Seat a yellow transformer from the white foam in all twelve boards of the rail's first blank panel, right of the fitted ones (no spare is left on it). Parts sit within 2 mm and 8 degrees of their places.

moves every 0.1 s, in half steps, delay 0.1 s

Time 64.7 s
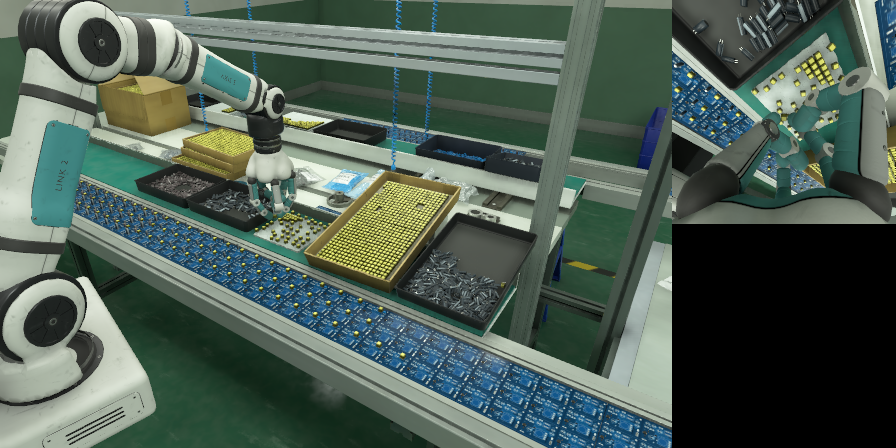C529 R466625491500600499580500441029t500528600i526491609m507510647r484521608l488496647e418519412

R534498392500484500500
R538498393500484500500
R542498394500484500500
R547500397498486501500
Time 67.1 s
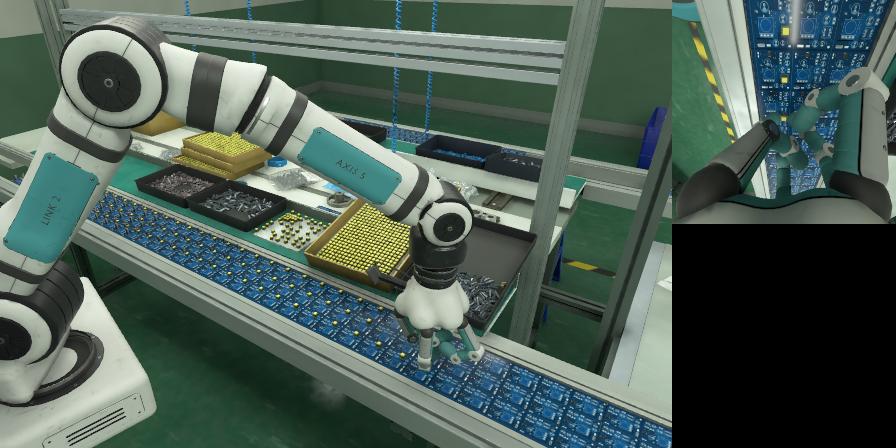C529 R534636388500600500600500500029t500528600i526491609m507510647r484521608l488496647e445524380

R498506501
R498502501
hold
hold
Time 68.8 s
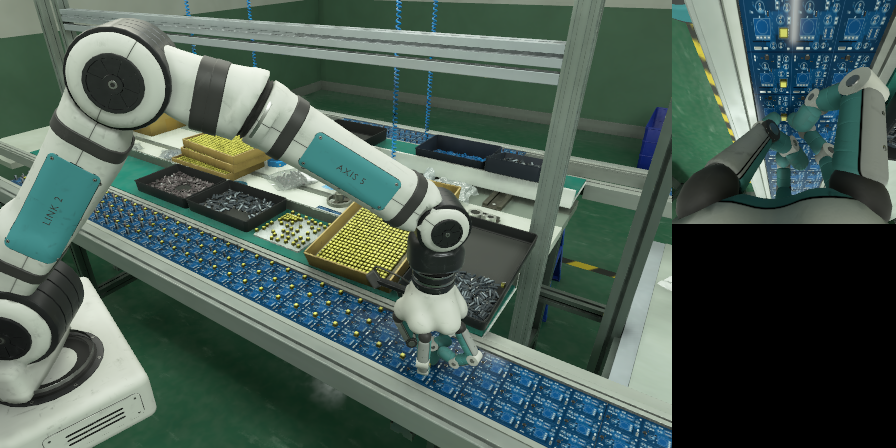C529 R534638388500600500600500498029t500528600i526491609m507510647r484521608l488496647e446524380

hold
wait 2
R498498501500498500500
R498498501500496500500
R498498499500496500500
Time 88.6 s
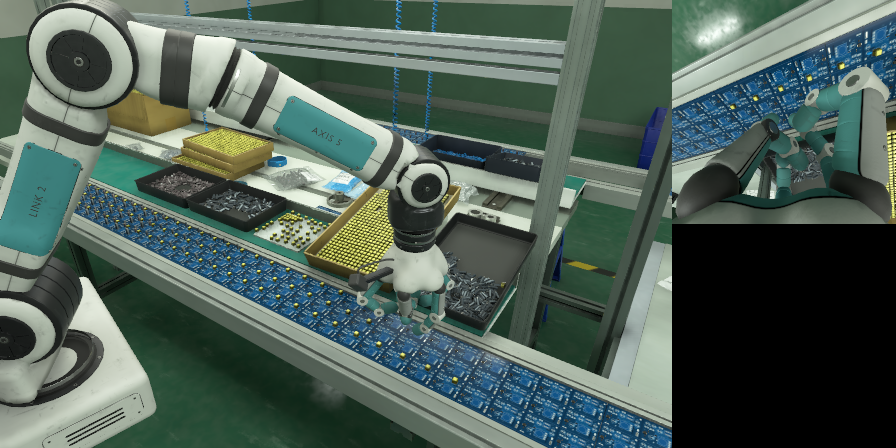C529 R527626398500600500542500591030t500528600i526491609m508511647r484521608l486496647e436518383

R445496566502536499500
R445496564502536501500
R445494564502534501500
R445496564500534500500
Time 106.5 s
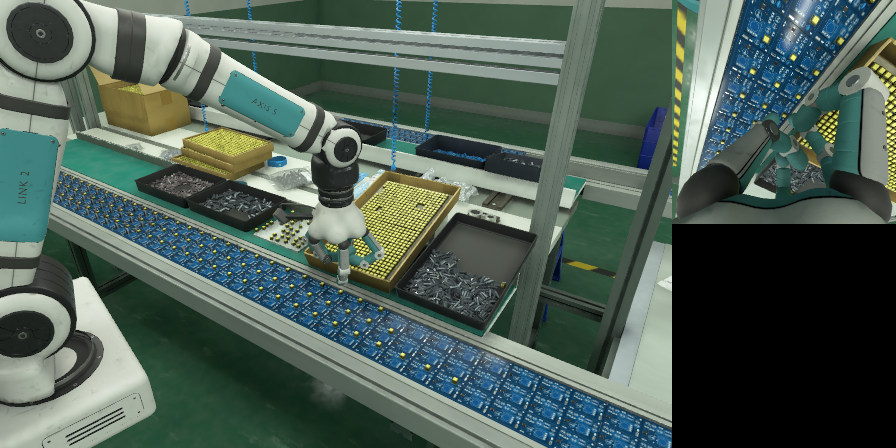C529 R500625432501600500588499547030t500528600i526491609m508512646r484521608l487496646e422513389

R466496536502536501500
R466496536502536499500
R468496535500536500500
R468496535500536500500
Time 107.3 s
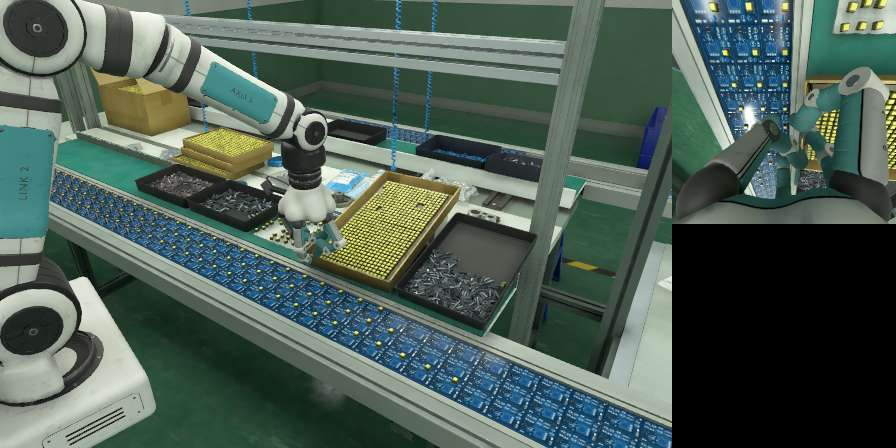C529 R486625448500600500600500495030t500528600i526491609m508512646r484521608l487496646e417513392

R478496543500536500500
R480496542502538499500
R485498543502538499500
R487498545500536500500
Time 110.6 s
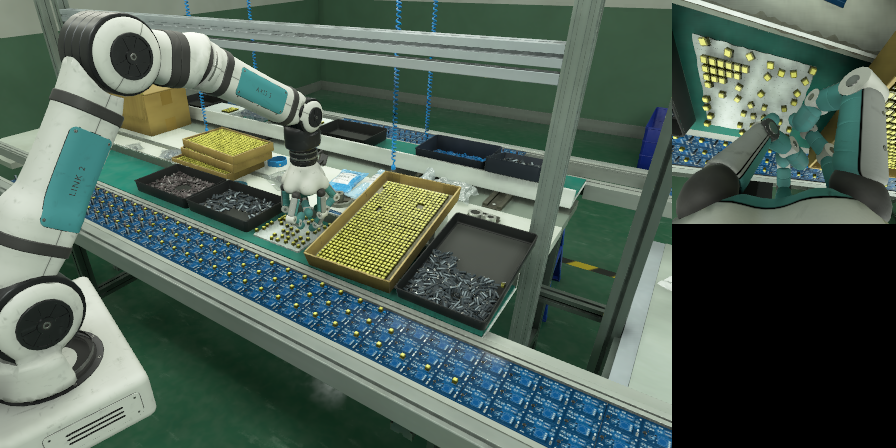C529 R484631489500600500523500403030t500528600i526491609m508512646r484521608l487496646e427524416

R500502500500504500500
R502508499500506500500
R502514499
R499514498
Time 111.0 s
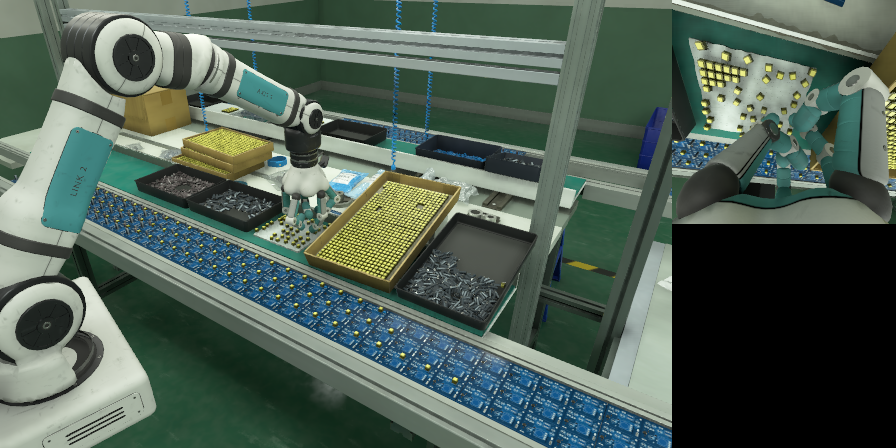C529 R484632489500600500520500402030t500528600i526491609m508512646r484521608l487496646e428525416

R499510496
R499506498
R499504498
hold
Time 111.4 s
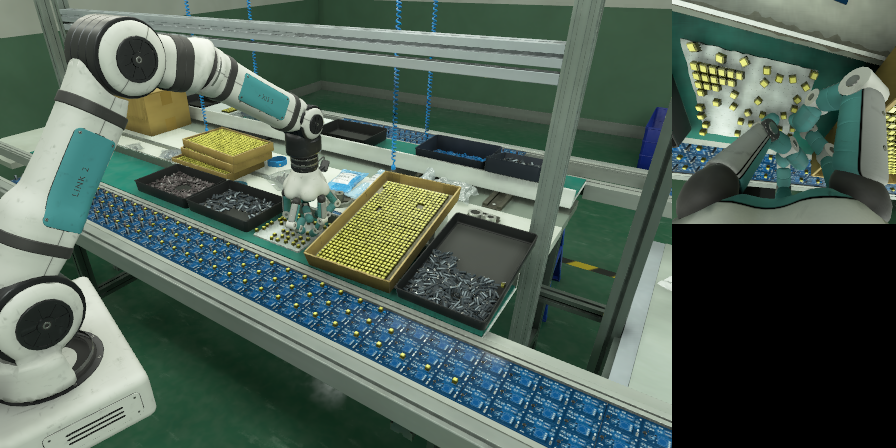C529 R484634489500600499520500402030t500528600i526491609m508512646r484521608l487496646e428526417

hold
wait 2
Rm499498500l502501500
hold
hold
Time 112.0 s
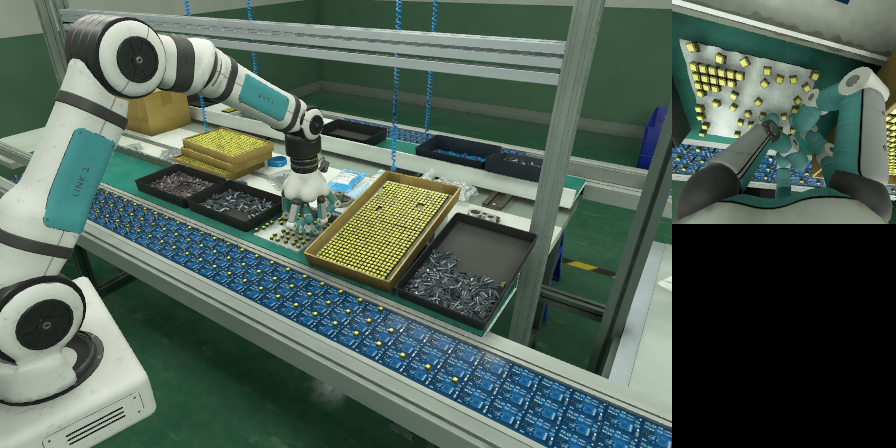C529 R484635489500600500520500402030t500528600i526491609m508511647r484521608l487496646e428526417

Rl501500500
hold
hold
hold
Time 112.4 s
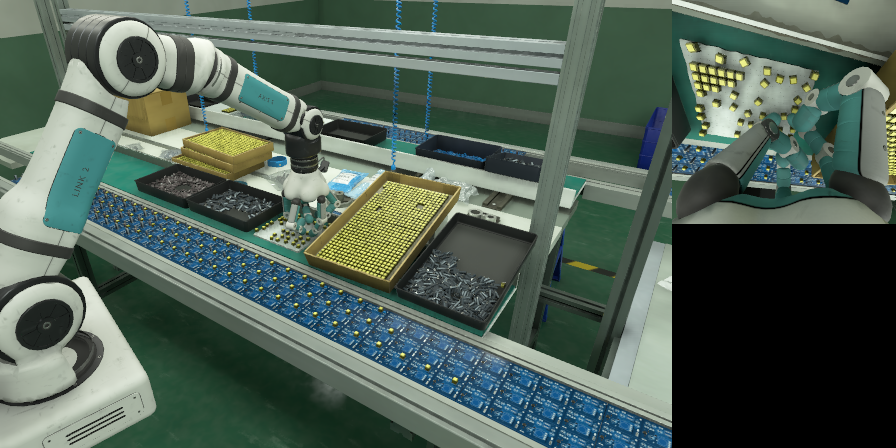C529 R484635489500600500520500402029t500528600i526491609m507510647r484521608l488496647e428526417

hold
hold
R499492498
R499484498
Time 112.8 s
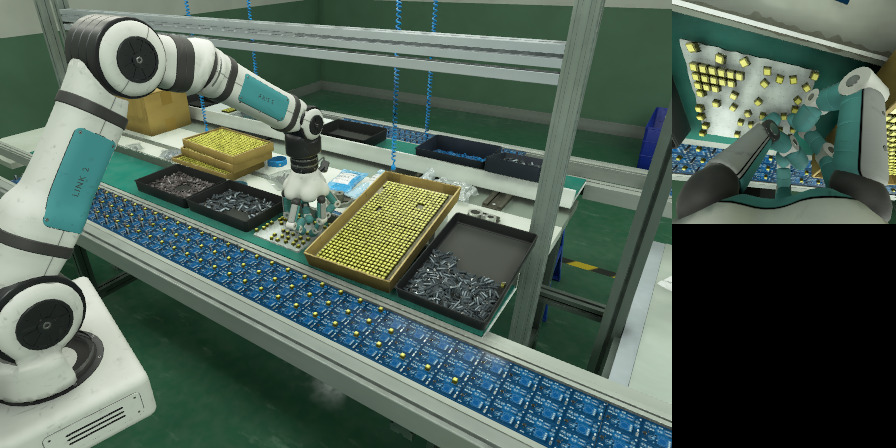C529 R484635489500600500520500402029t500528600i526491609m507510647r484521608l488496647e428526417

R499474498
R499470498
R499470498500502500500
R499474498
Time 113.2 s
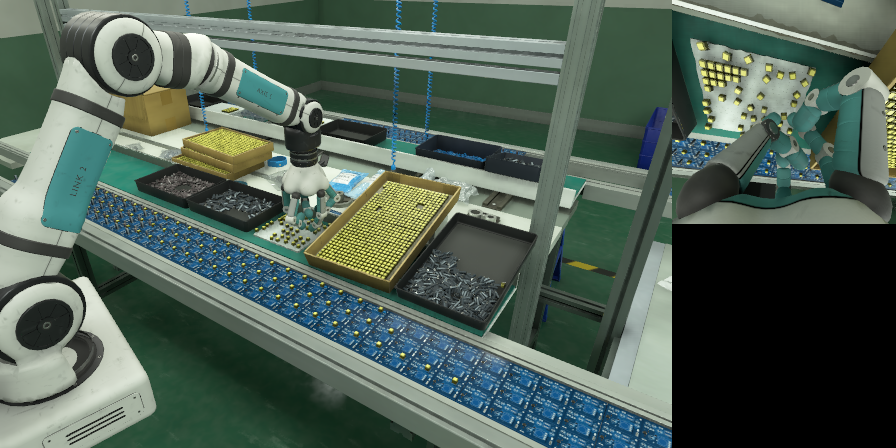C529 R484630489500600500520500402029t500528600i526491609m507510647r484521608l488496647e427525416

R499484498
hold
hold
hold
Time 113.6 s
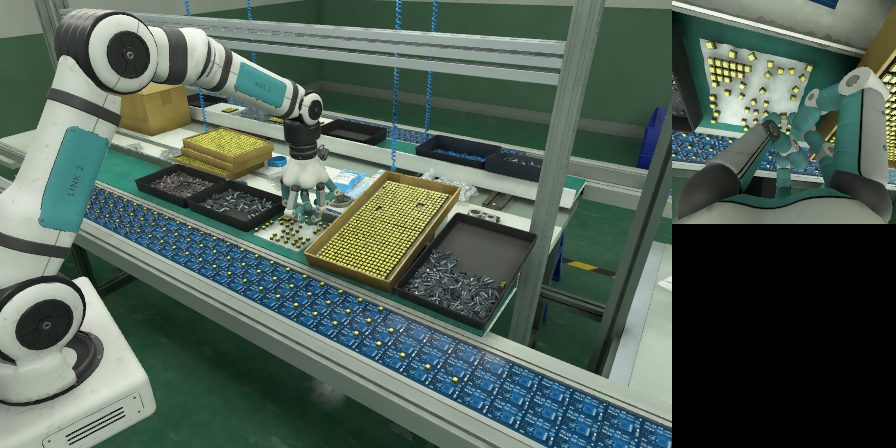C529 R484627489500600499519500402029t500528600i526491609m507510647r484521608l488496647e427524415

hold
R499488488502486499500
R495478474502472499500
R490480445500468500500
R484488415500468500500
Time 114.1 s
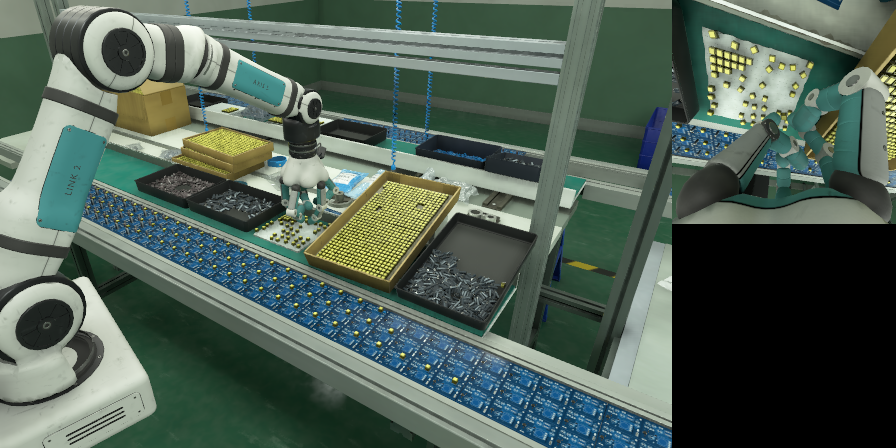C529 R484625487500600500529500404029t500528600i526491609m507510647r484521608l488496647e425522413

R485494396500468500500
R489496389500468500500
R508500388498468501500
R525500392498468501500
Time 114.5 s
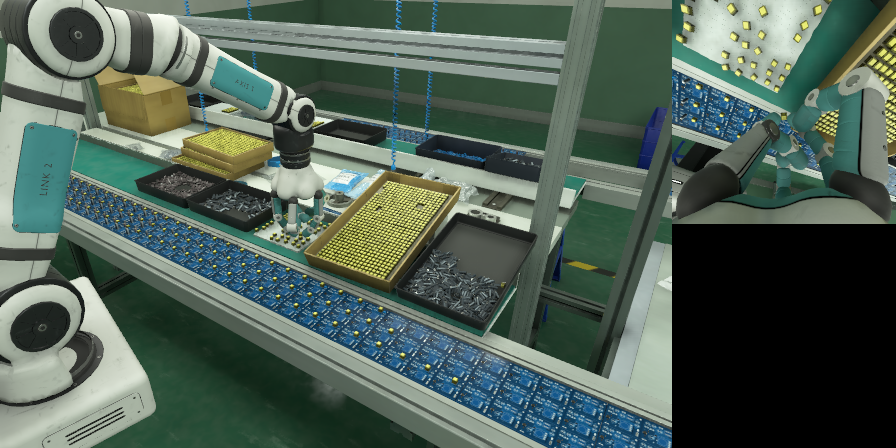C529 R481624467500600501551500414029t500528600i526491609m507510647r484521608l488496647e419515400

R546502399498468501500
R559502404500468500500
R567504408500468500500
R572504413498468499500
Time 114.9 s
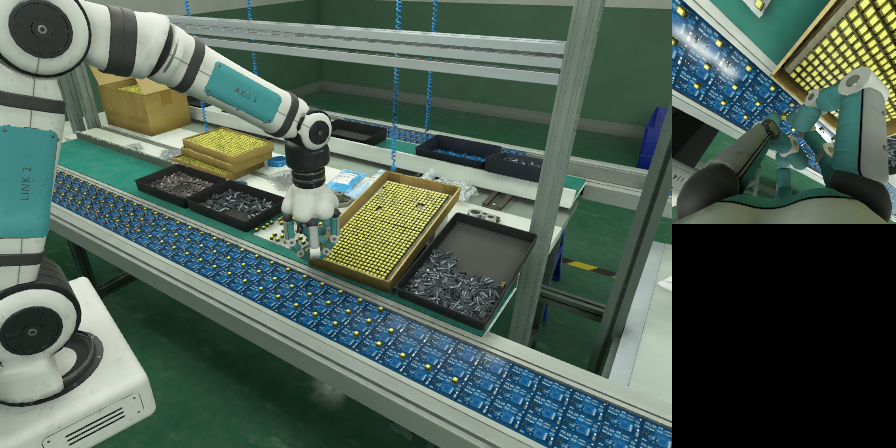C529 R490624445500600501570501428029t500528600i526491609m507510647r484521608l488496647e418513392

R575502416498468499500
R578502418500468500500
R577502416500468500500
R577504416499468498500
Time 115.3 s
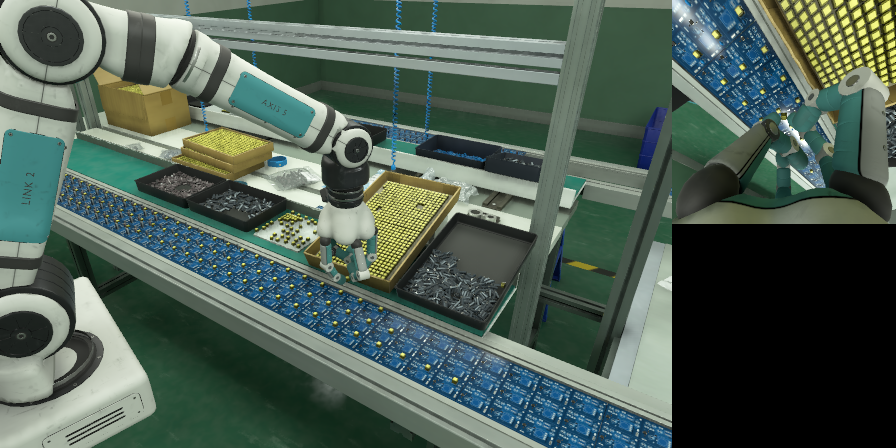C529 R507625428499600501585501447029t500528600i526491609m507510647r484521608l488496647e426515389

R575504416498468499500
R574508419498468499500
R567520426499468498500
R556532438499468498500
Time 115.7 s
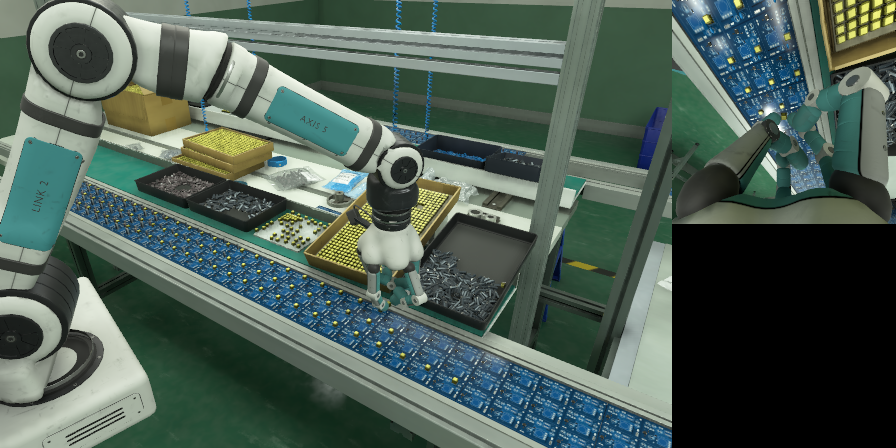C529 R523627410499600500595501468029t500528600i526491609m507510647r484521608l488496647e436519386

R533536462499474498500
R511534487499482498500
R498526499499490498500
R496518501
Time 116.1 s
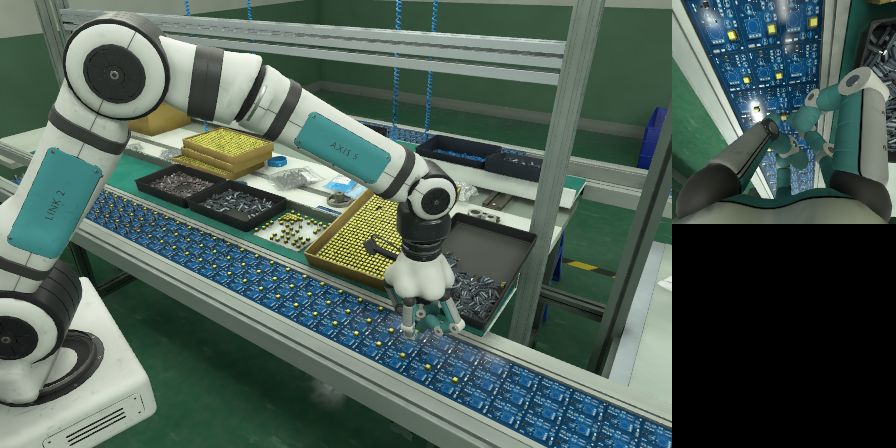C529 R532634402500600500599500487029t500528600i526491609m507510647r484521608l488496647e444523385

R498510501
R500506500
hold
R498500499
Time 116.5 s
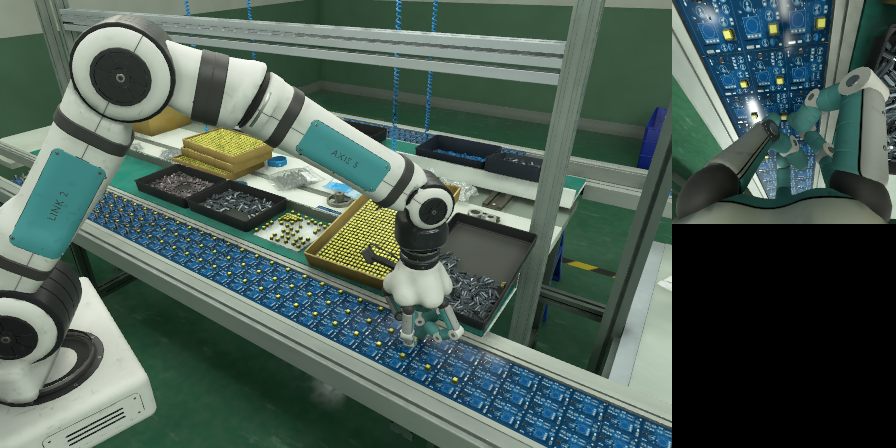C529 R532637402500600500599500489029t500528600i526491609m507510647r484521608l488496647e445524385

hold
hold
hold
hold
hold
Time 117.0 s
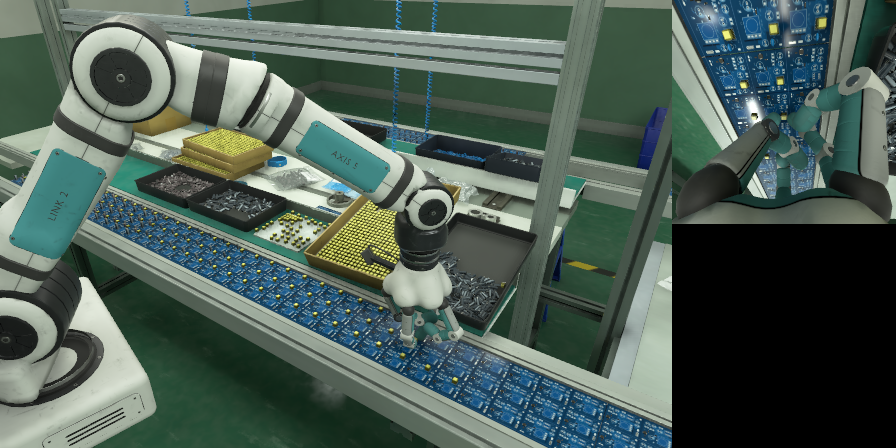C529 R531638402500600500599500489029t500528600i526491609m507510647r484521608l488496647e445524385

R498498501
hold
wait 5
R498500501500502500500
R498500501500504500500
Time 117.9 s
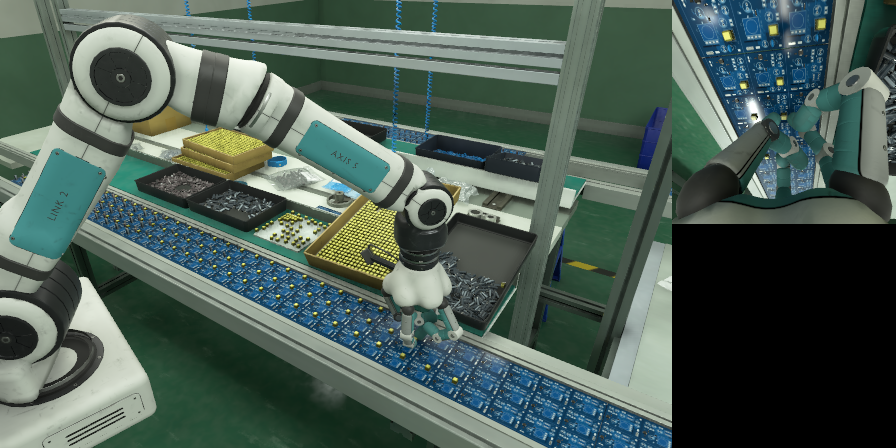C529 R531638402500600500599500488029t500528600i526491609m507510647r484521608l488496647e445524385

hold
R499498498
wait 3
Rm501502500l498500500
hold
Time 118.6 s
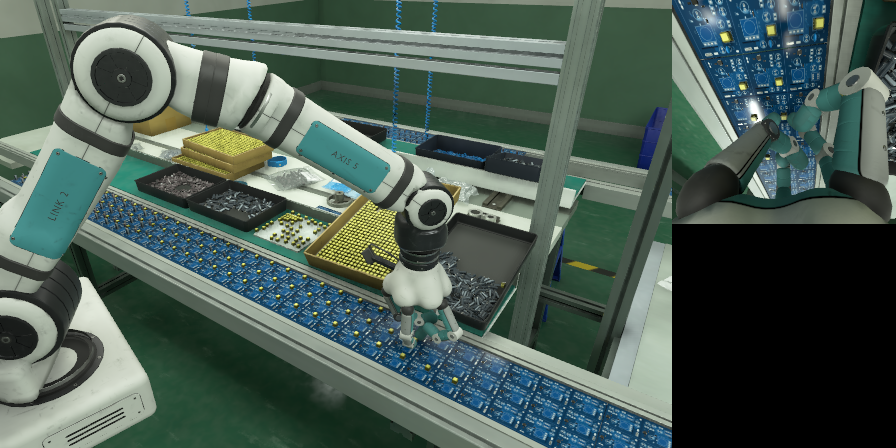C529 R531638402500600500599500487029t500528600i526491609m507510647r484521608l488496647e445524385

Rm501501500
hold
hold
hold
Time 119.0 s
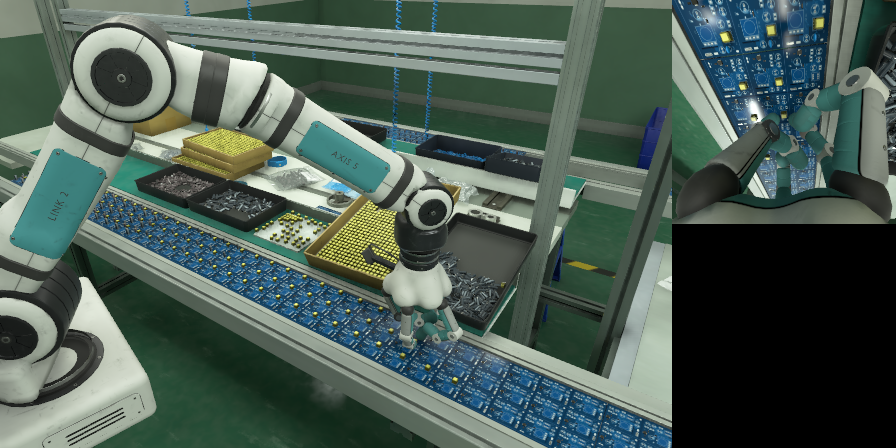C529 R531638402500600500599500487030t500528600i526491609m508511647r484521608l487496647e445524385

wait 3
R498484501
R497468503500502500500
R484452517500506500500
R465448534500512500500
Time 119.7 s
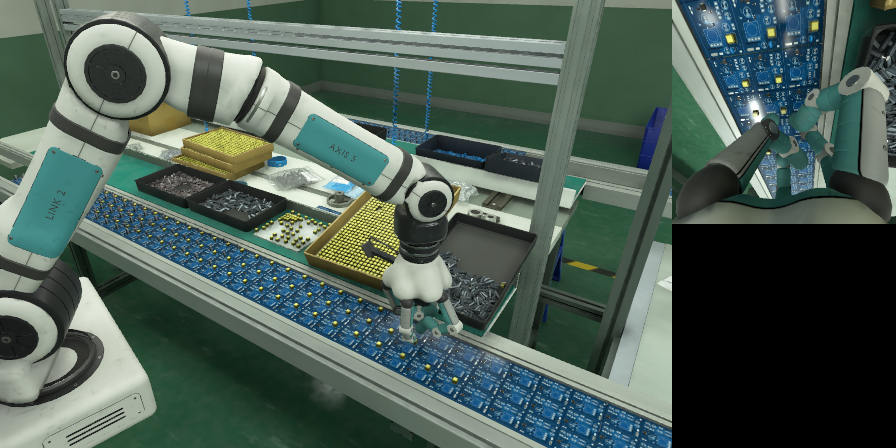C529 R531634403500600500599500486030t500528600i526491609m508511647r484521608l486496647e443523385

R446460554500514500500
R433476567500516500500
R427486575500516500500
R427490577501514502500
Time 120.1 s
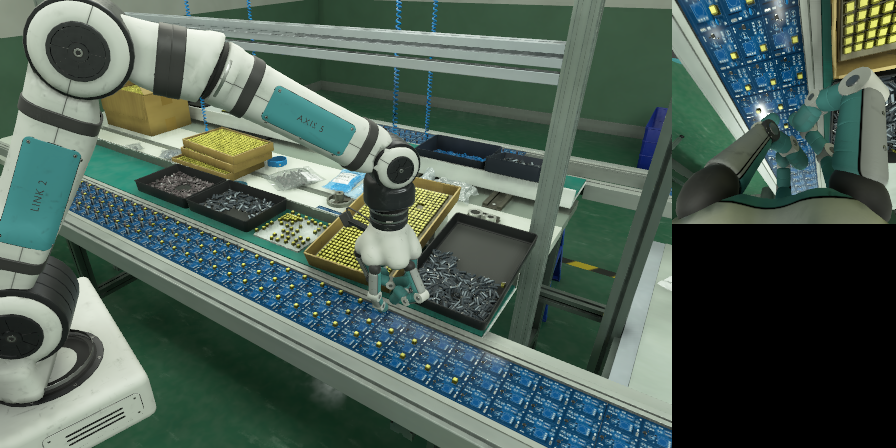C529 R519626415501600500597499475030t500528600i526491609m508511647r484521608l486496647e434518387

R427494575501514502500
R427496575502516501500
R427494575502516499500
R427494575500514500500
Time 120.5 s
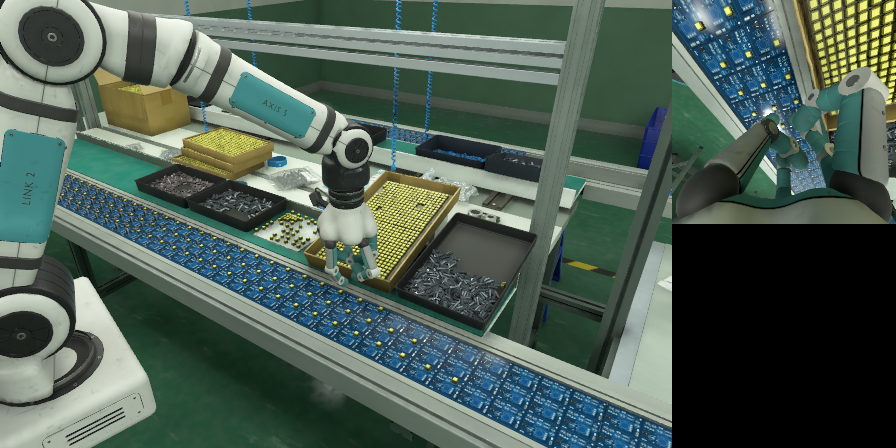C529 R503625431500600500593499464030t500528600i526491609m508511647r484521608l486496647e424514390

R427494577501514502500
R430494578502514501500
R435494581502514501500
R442496586501516502500
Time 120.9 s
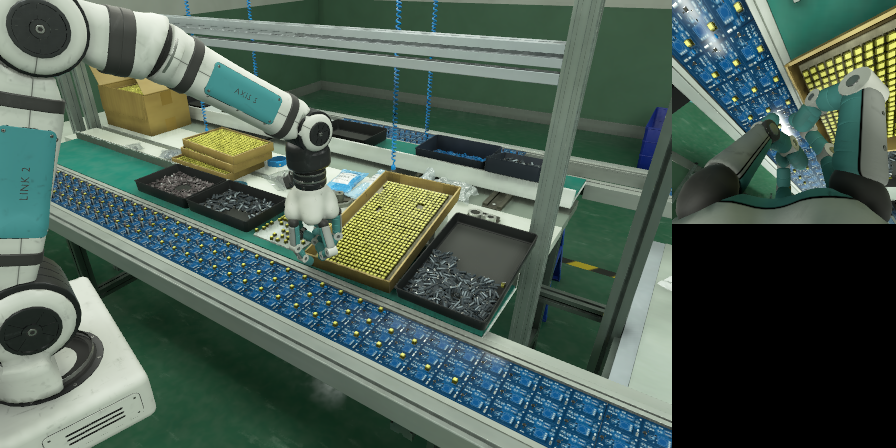C529 R487624448501600500589499455030t500528600i526491609m508511647r484521608l486496647e418513392

R449496590501516502500
R457498594502514499500
R466496598502514499500
R475498600502514501500
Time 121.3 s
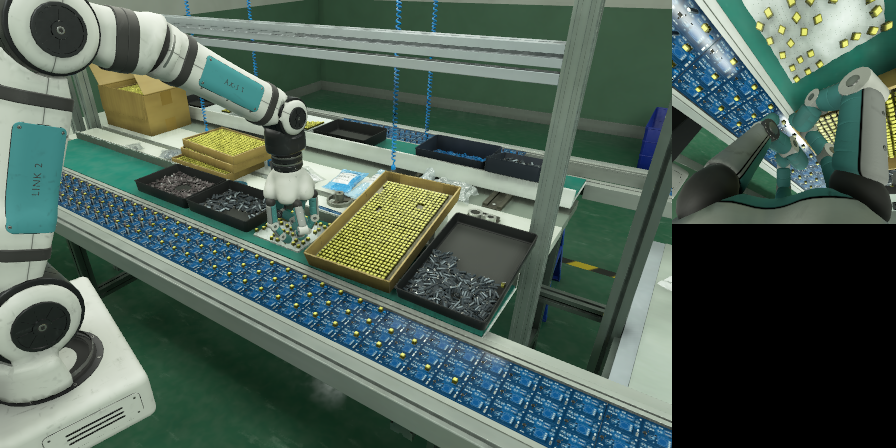C529 R477624468501600499583499445030t500528600i526491609m508511647r484521608l486496647e417514399

R481500600502516501500
R483502600502516499500
R485510593502514499500
R488518580502514499500
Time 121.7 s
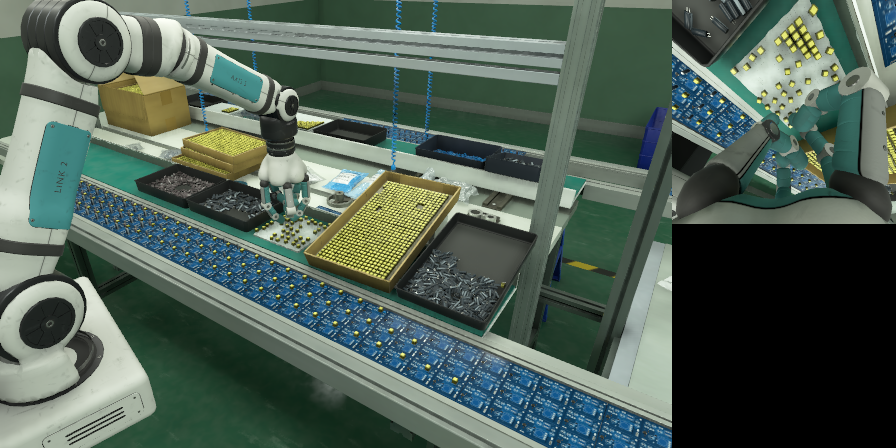C529 R472625490501600499577499436030t500528600i526491609m508511647r484521608l486496647e420519411

R494526547502512501500
R498528515502508501500
R501516498502504499500
R501504496
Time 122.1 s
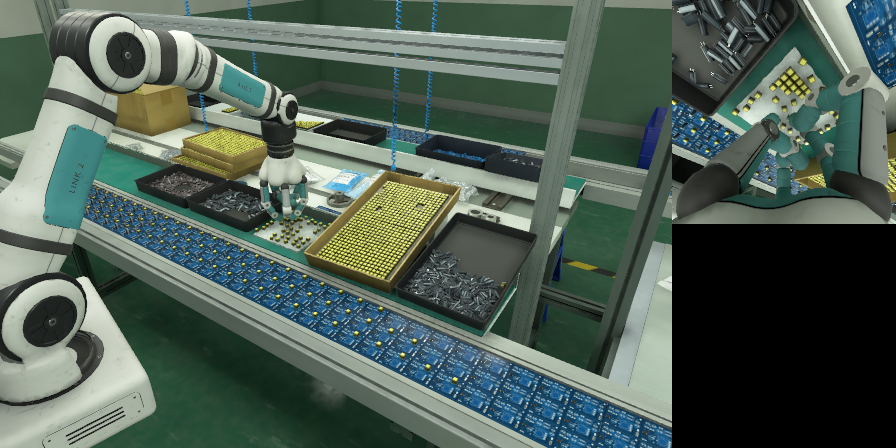C529 R471630499500600499571500430030t500528600i526491609m508511647r484521608l486496647e423525419

hold
R499498498
hold
hold
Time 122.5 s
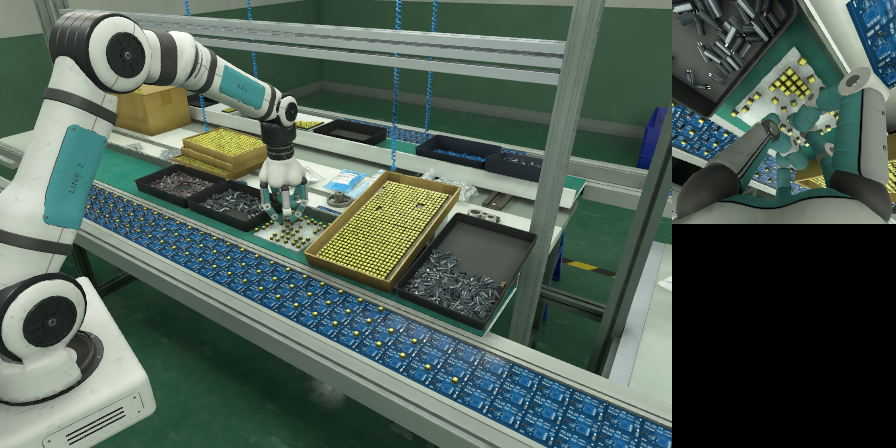C529 R471631499500600500571500430030t500528600i526491609m508511647r484521608l486496647e423525420

hold
hold
R501498496
hold
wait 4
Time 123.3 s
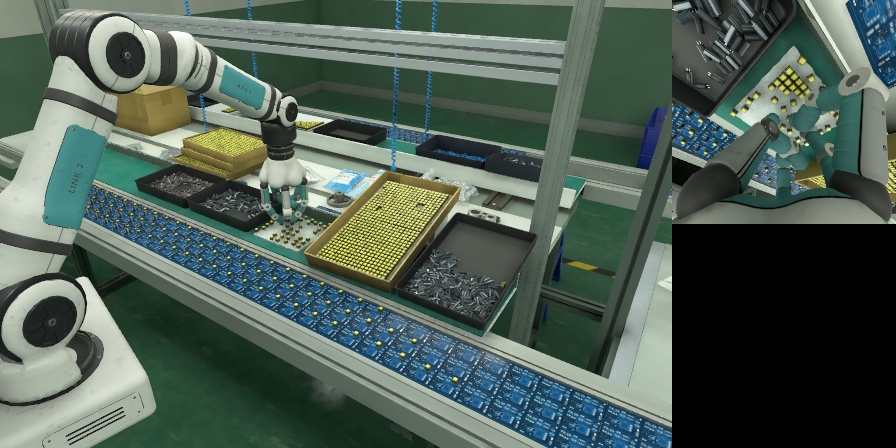C529 R471631498500600500571500430030t500528600i526491609m508511647r484521608l486496647e423525419

hold
R499502498
R499508498
R499512498500498500500
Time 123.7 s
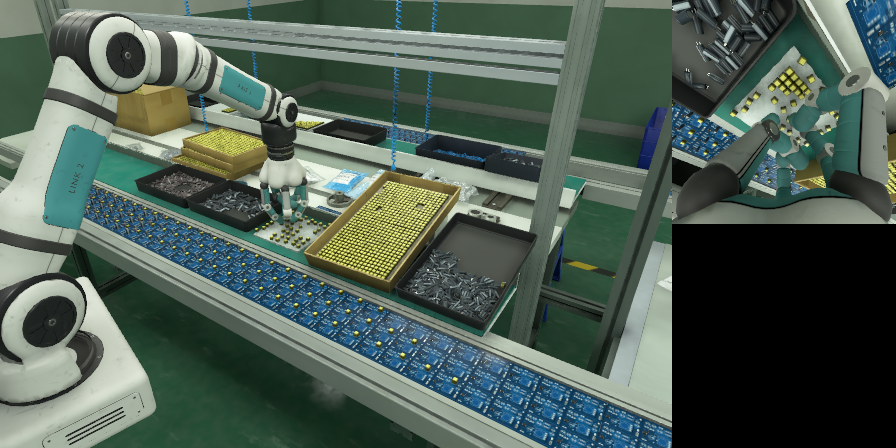C529 R471631499500600500571500430030t500528600i526491609m508511647r484521608l486496647e423525419

R499514498
R499512498
R499508498
hold
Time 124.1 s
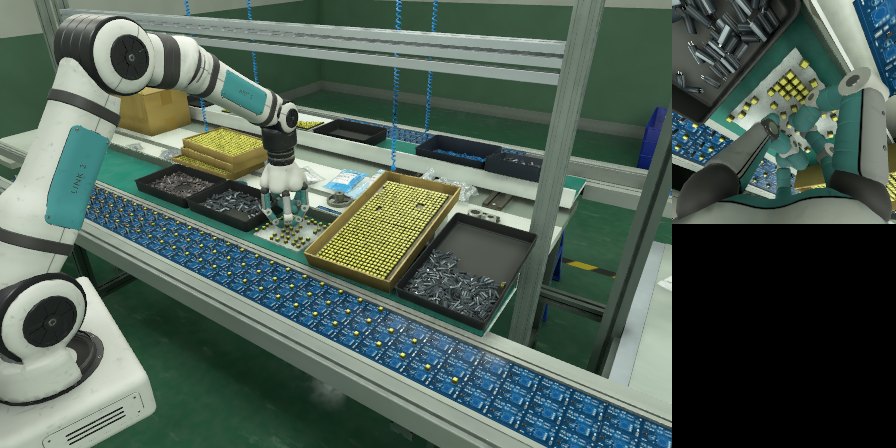C529 R471634499500600500572500431030t500528600i526491609m508511647r484521608l486496647e423526421

hold
hold
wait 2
Rm499499500l502500500
hold
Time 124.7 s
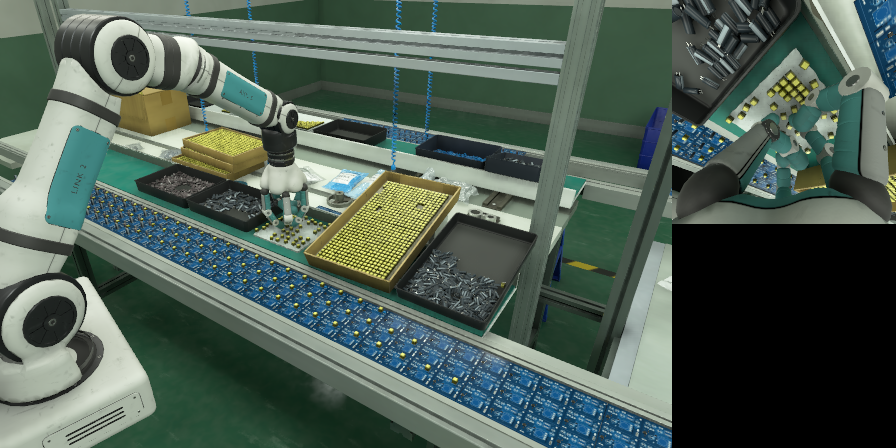C529 R471634499500600500572500431030t500528600i526491609m508511647r484521608l486496647e423526421

hold
Rm499499500
hold
hold
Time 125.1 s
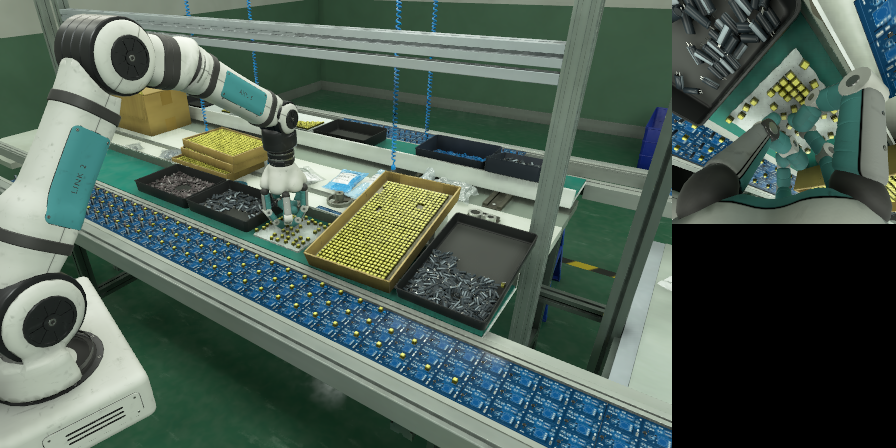C529 R471634499500600500572500431029t500528600i526491609m507510647r484521608l488496647e424526421

hold
hold
hold
R499492496
R499486496
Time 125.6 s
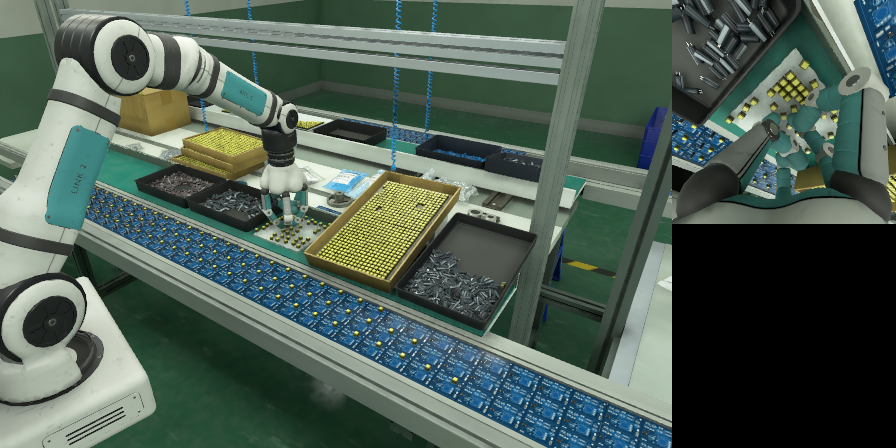C529 R471634499500600500572500431029t500528600i526491609m507510647r484521608l488496647e424526421

R499476498
R499470498
R499468498
R499474498
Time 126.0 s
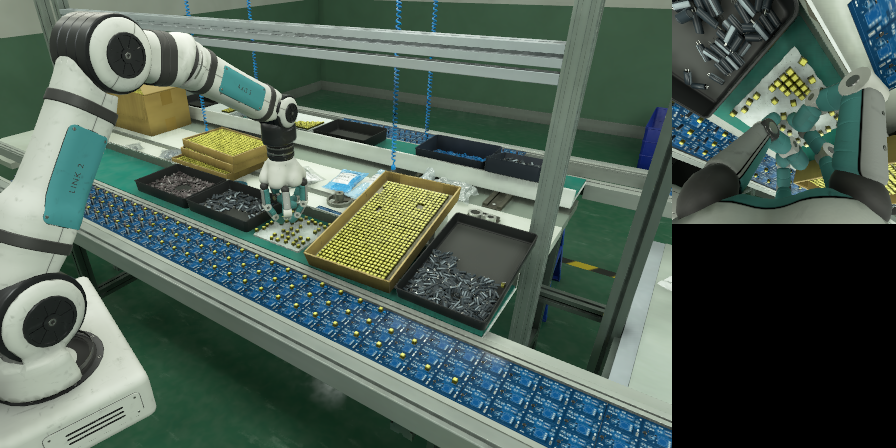C529 R471630499500600500572500431029t500528600i526491609m507510647r484521608l488496647e423525419

R501484498
hold
hold
R499498498
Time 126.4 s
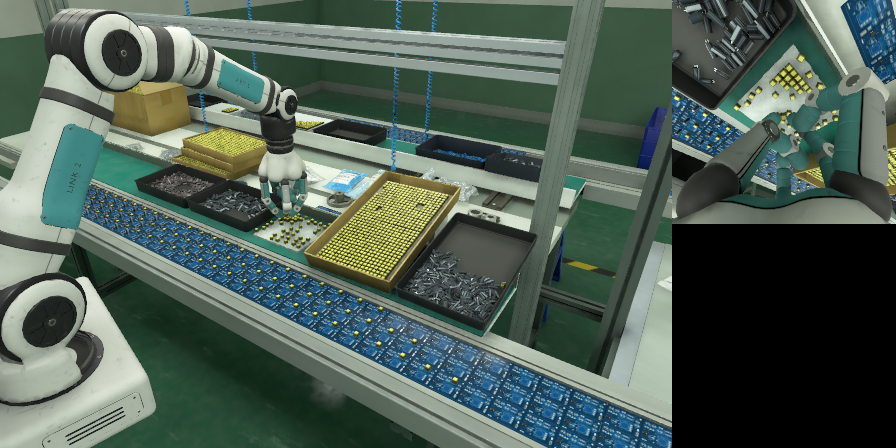C529 R471627498500600500572500431029t500528600i526491609m507510647r484521608l488496647e422524418

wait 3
R499488490500496500500
R502480477500490500500
R509480446500488500500
R513488416500488500500
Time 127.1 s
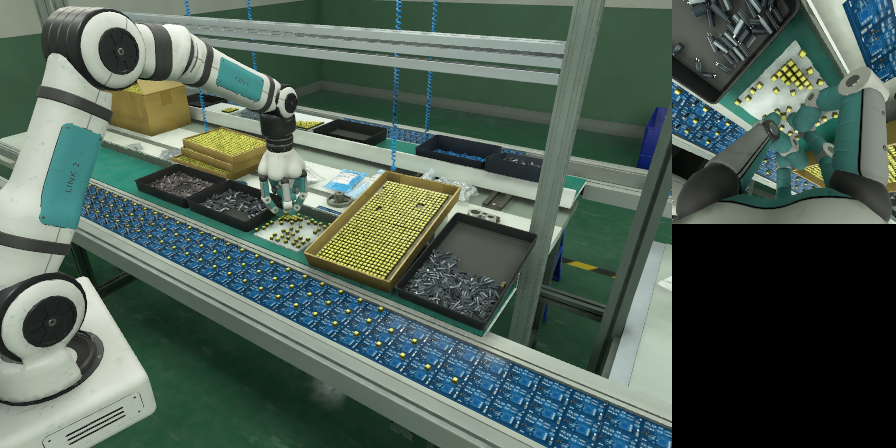C529 R471625497500600500574500433029t500528600i526491609m507510647r484521608l488496647e422523417

R514494397500486500500
R515496391500486500500
R520498389500488500500
R529498391500488500500
